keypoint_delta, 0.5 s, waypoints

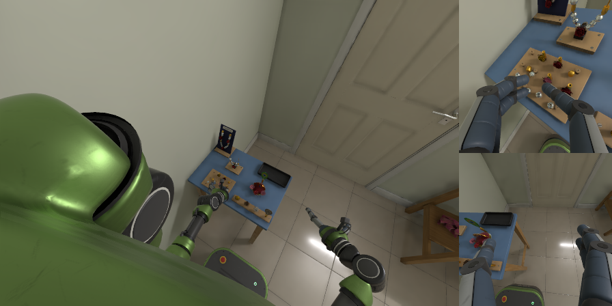R 393 749 193, 31 64 70, 91 0 -41, 126, tips 0 -75 146, 12 74 147, -12 74 147. L -69 956 426, -19 67 72, 95 30 -2, 20, tips 0 19 146, 12 -18 146, -12 -18 146. Base. Head 32 56. Camera 1024, 0 83 56, 100 0 0

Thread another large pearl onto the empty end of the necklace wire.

R500500500i500500500m500500500 L502536499504500501495498501t500500500i500499500m500500500 B500500500 E500500
